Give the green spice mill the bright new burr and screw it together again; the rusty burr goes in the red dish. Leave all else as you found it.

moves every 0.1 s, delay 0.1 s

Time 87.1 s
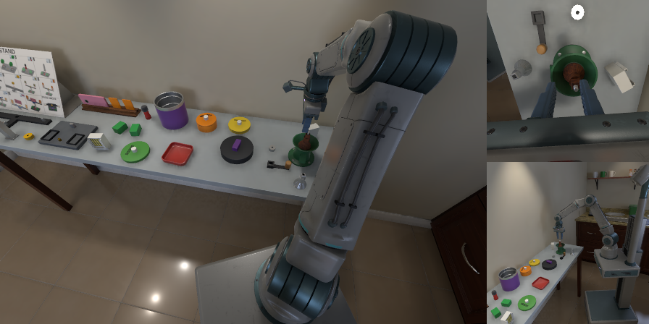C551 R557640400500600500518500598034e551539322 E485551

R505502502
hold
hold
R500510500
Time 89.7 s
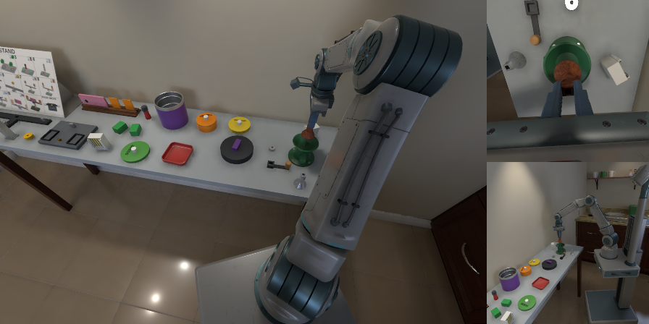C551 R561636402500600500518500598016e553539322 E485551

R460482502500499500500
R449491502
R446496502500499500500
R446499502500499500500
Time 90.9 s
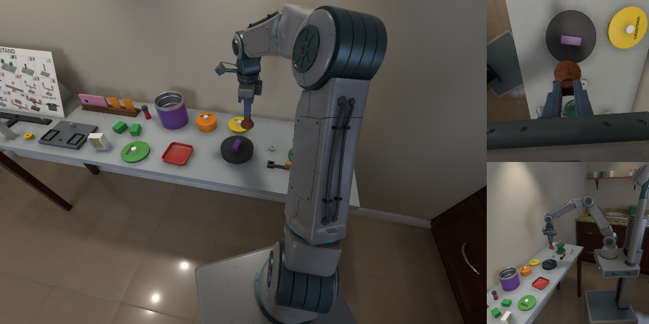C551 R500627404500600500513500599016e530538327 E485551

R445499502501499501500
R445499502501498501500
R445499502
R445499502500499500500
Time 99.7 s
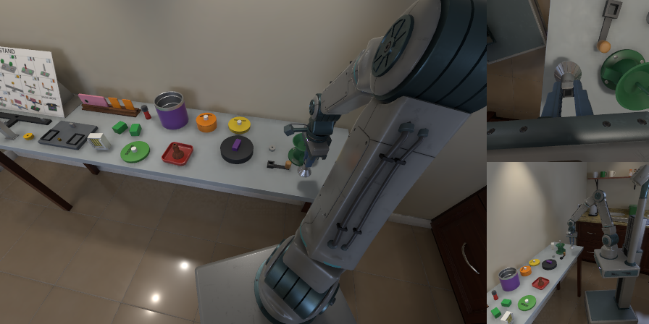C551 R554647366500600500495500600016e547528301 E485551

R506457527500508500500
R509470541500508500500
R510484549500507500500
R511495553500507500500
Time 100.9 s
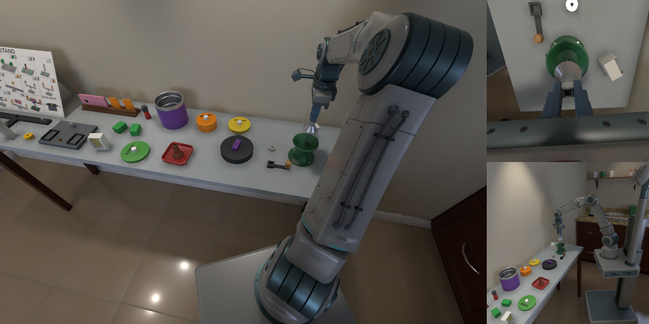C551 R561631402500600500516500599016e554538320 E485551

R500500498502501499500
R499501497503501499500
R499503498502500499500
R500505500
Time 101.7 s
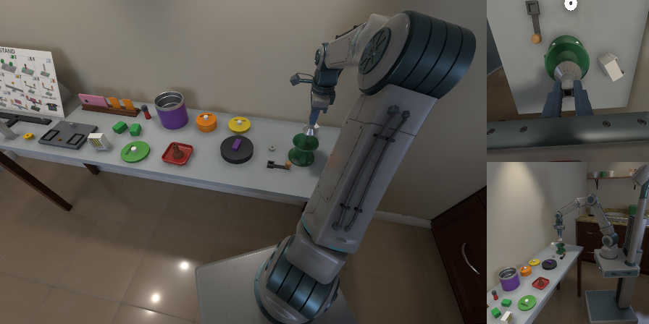C551 R561633401502600503517497599016e553537319 E485551

R500505499e504501500
R500505499
R500505499
R499505499499500500500
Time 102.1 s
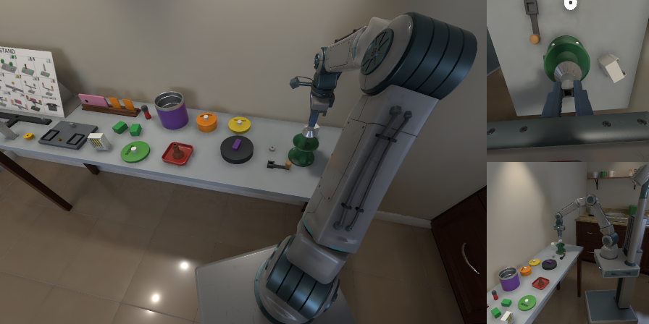C551 R561636401502600503517497598016e554538320 E485551

R500505500498500500500
R500505501497500501500
R500505501497500501500
R500505501498500500500
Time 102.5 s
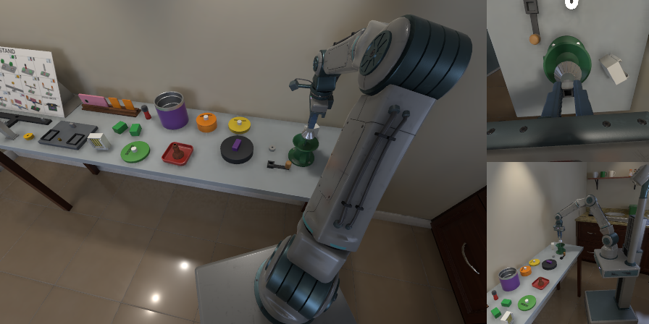C551 R561638401501600501517499599016e555539322 E485551

R500505501
R500505501499500500500
R500505500
R499505500
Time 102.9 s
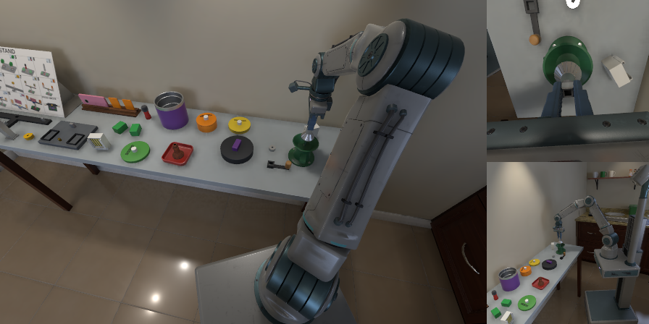C551 R561641402501600499517501599016e556541324 E485551

R499505500
R500505500
R500505500
R500505500
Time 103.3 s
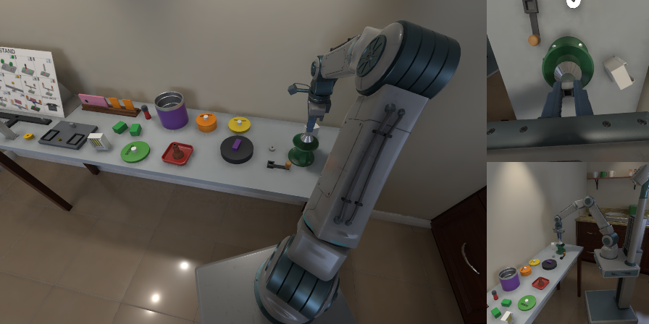C551 R561643402501600498517502599016e556542325 E485551

R500505500
R500505500
R500505499
R500505499
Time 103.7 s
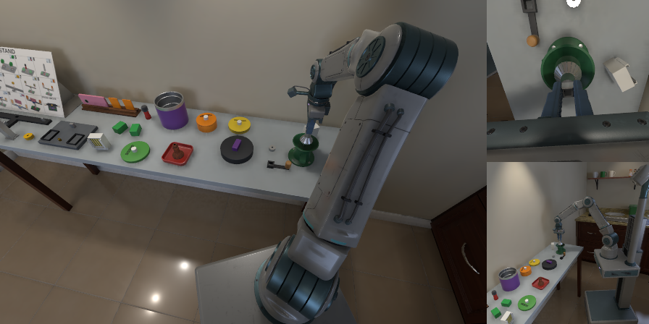C551 R561646402501600498517501599016e556543326 E485551

R500505500
R500505500
R500505500
R499505500
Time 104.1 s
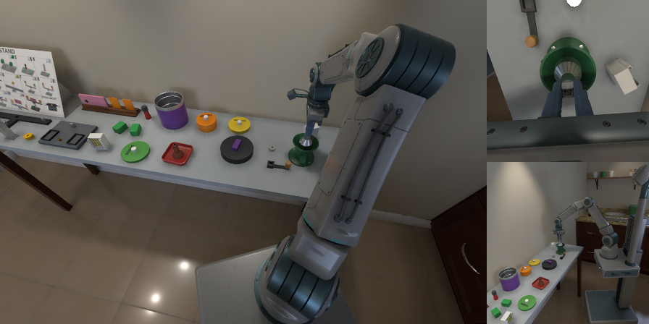C551 R561648402501600498517502599016e557543326 E485551

R499505500
R500505500
R500506500
R500506500
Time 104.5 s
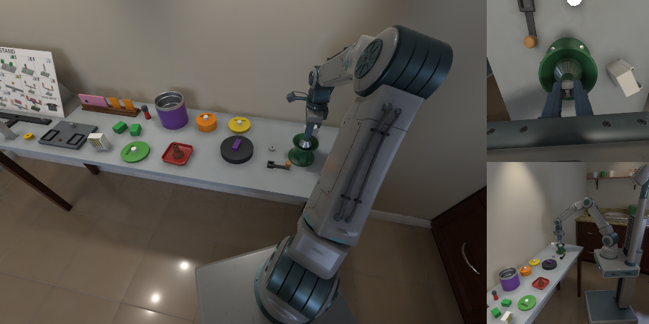C551 R561651402501600498517502599016e557544327 E485551

R499505500
R499504500500500500514
R499503500
hold
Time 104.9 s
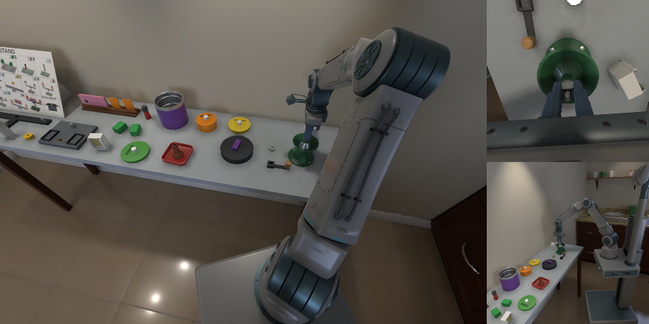C551 R561653402501600498517501599021e557545329 E485551

hold
hold
hold
R500485500
R498471499501500500516
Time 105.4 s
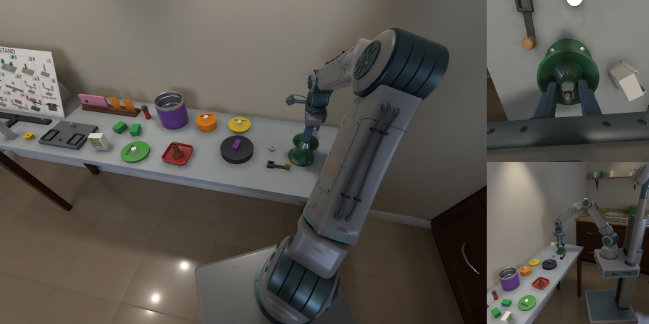C551 R560654402501600498517502599030e557545329 E485551

R486467494
R472472489501501501500
R460482485
R454493482500501501500
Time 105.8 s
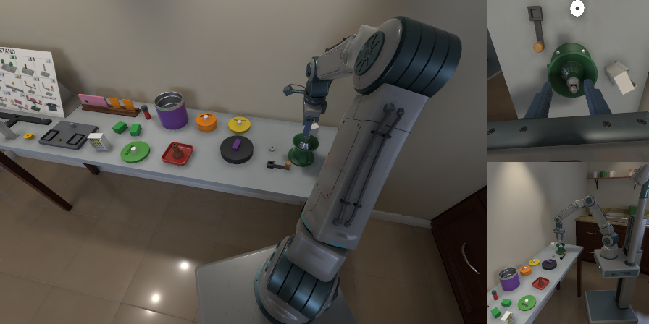C551 R555641399500600500517500598046e553539322 E485551

R451505482
R453514483
R463528486500501500500
R474540490
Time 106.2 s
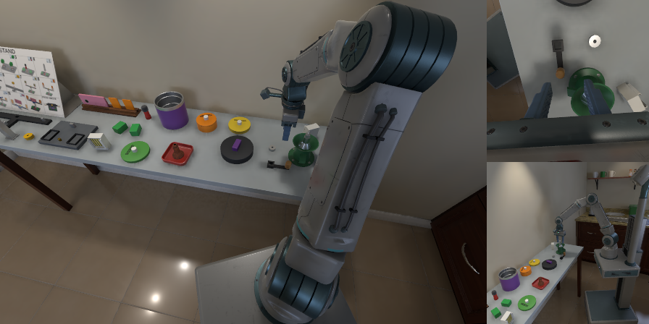C551 R535642392500600500518500598046e544534318 E485551

R486548495
R494550499
R499543500
R500532501
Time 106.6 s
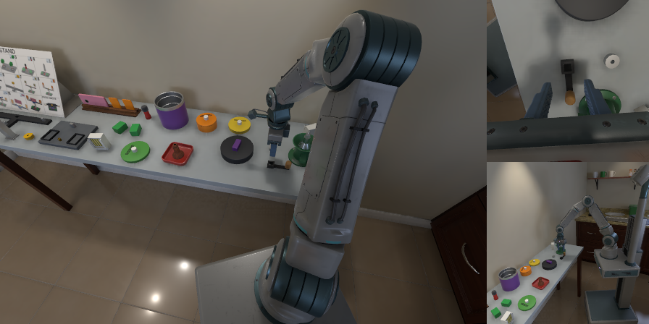C551 R527661389500600500519500598046e543540328 E485551

R500516500
R500505500
hold
hold
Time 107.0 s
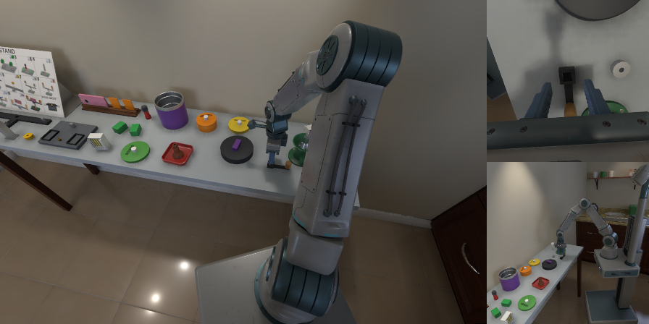C551 R527670389500600500519500598046e543544333 E485551

R500510500500501500500
R500520499
R500523499
R500520500501500500500
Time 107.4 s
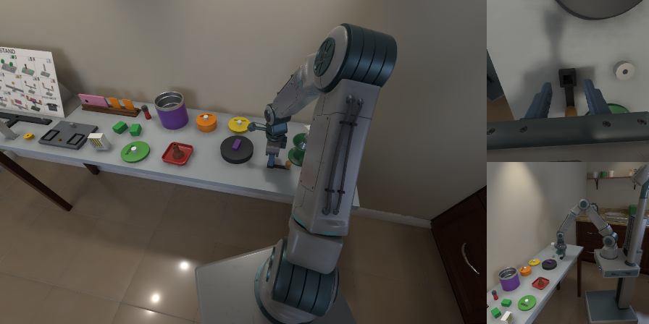C551 R527674389500600500520500598046e543546336 E485551

R500516500
R500512500
R500508500
R500504500
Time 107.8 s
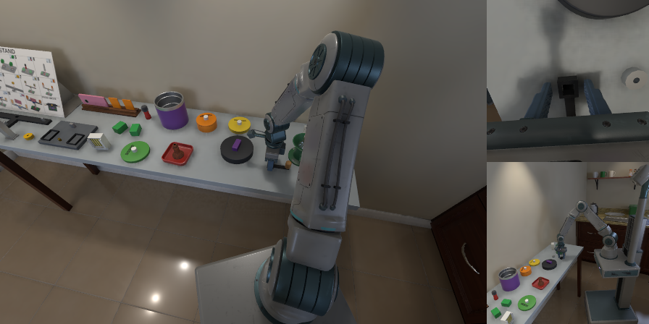C551 R527681388500600500520500598046e542550340 E485551

hold
hold
R500500500500500500460
R500500500500500500460
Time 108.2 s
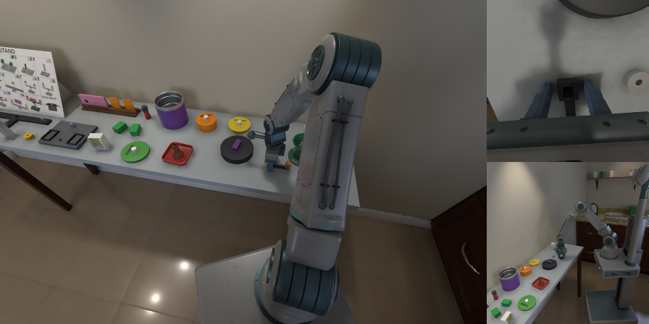C551 R527683388500600500520499598046e542550340 E485551

R500500500500500500469
hold
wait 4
R500485500
R500468500
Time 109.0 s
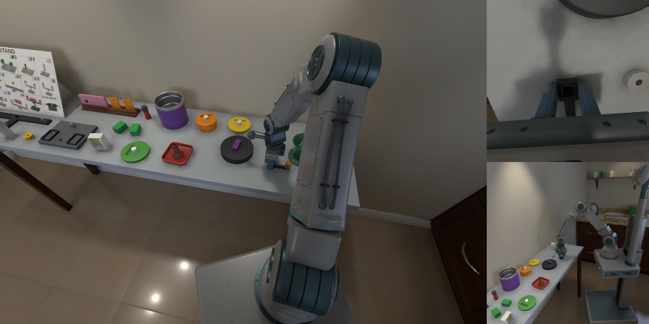C551 R527683388500600500520500598028e542550340 E485551

R500453499
R500447499
R501444500e504477467
R504445501e504480469
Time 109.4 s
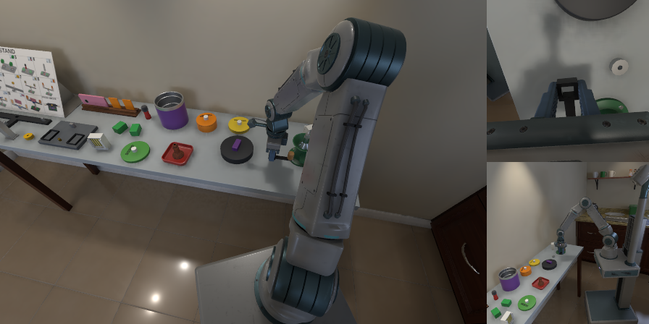C551 R527665388500600501520499598028e542541329 E485551

R515449505499499500500e504485474
R526456510
R539470514
R548484518500499500500
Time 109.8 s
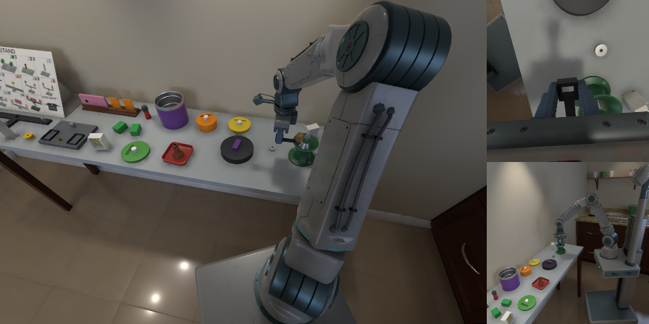C551 R533643391500600500519500598028e545534318 E485551

R552495520
R550502519500499500500
R539509515
R527514510
